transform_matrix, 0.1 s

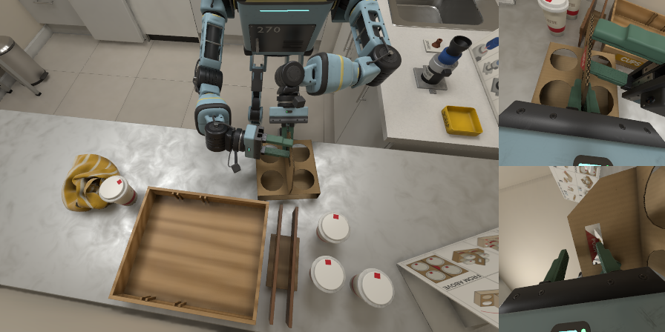R 687 10 153, 15 99 -3, 0 -3 -100, 52. L 652 16 105, 77 3 -64, 3 -100 -1, 5. Base. Camera 1021 -59 726, -43 -6 -90, -6 100 -4
right matrix: 0.988 -0.002 0.152 0.687 -0.152 -0.026 0.988 0.010 0.002 -1.000 -0.026 0.153; gripper: 0.052
left matrix: 0.642 0.034 0.766 0.652 0.015 -0.999 0.032 0.016 0.767 -0.009 -0.642 0.105; gripper: 0.005
base: 0.000 0.000 0.000

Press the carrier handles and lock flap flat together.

right matrix: 0.989 0.001 0.146 0.684 -0.146 -0.010 0.989 0.029 0.002 -1.000 -0.009 0.161
left matrix: 0.645 -0.006 0.764 0.648 -0.006 -1.000 -0.002 0.006 0.764 -0.003 -0.645 0.104; gripper: 0.000
